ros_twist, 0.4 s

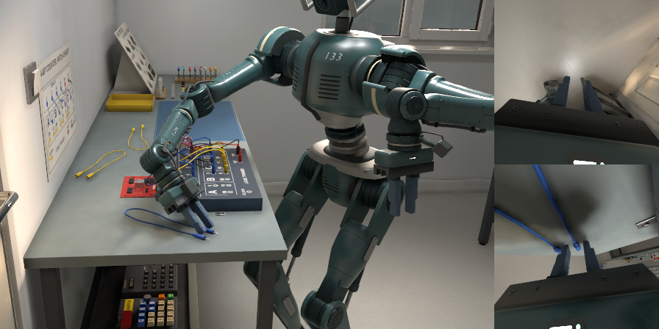R 522 48 16, -26 67 -70, -93 -36 0, 25. L 330 463 180, 4 17 -99, 97 -26 -1, 26. Base. Camera 1180 989 628, -60 -72 -36, -78 63 4

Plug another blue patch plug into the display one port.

right_twist: {linear: {x: 0.000, y: 0.002, z: 0.000}, angular: {x: 0.00, y: 0.00, z: 0.00}}
right_gripper: {position: 0.000}
left_twist: {linear: {x: 0.000, y: 0.000, z: 0.000}, angular: {x: 0.00, y: 0.00, z: 0.00}}
left_gripper: {position: 0.026}
cmd_vel: {linear: {x: 0.000, y: 0.000}, angular: {z: 0.000}}
